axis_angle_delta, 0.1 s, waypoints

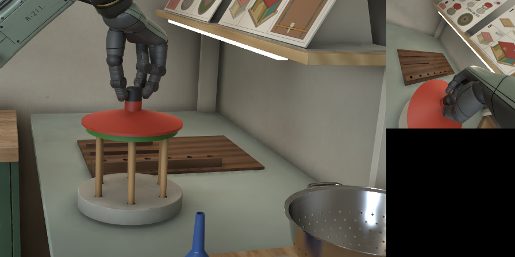R 499 -189 229, 0 -1 -100, 98 21 -1, 31, tips 19 31 149, 31 81 150, 8 81 150, -13 48 77. Base. Camera -92 -1070 436, 62 74 -25, 77 -63 5

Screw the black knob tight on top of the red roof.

position: 0.0 0.0 0.1; rotation: 0.02 -0.01 1.00 22.5; gripper: 2.5; thumb: 0.1 0.2 0.0; index: 0.0 -0.2 0.0; middle: 0.0 -0.2 0.0; ring: 0.0 0.0 0.2
base: 0.0 0.0 0.0
